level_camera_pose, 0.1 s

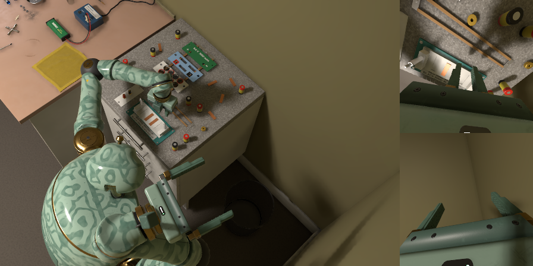R 55 763 262, 89 -10 45, 45 2 -89, 110. L -91 1454 826, 0 100 0, 88 0 -47, 24. Base. Camera 1508, 4 89 45, 100 -4 0
R514691315589490545545502411110 L477864457500600500588500453024 B500500500

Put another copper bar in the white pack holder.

L493862458500600501599500487024
